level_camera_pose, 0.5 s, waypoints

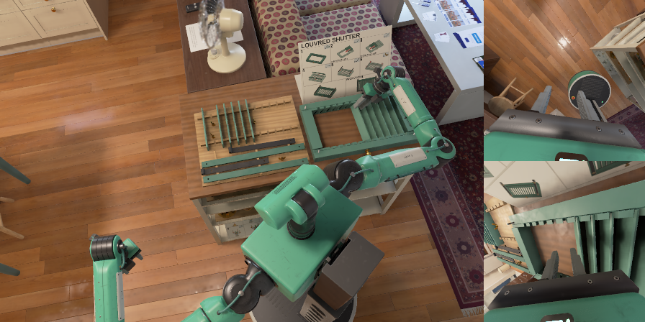R 392 1417 993, -52 85 -9, 84 53 14, 24. L -489 1234 272, 0 100 0, 68 0 73, 52. Base. Camera 1504, -9 88 46, 100 10 0
R598854498448585491584553514024 L378808318500600500568500573052 B500500500

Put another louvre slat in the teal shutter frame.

R551853501467594493593534515024 L378809318500600500568500573052
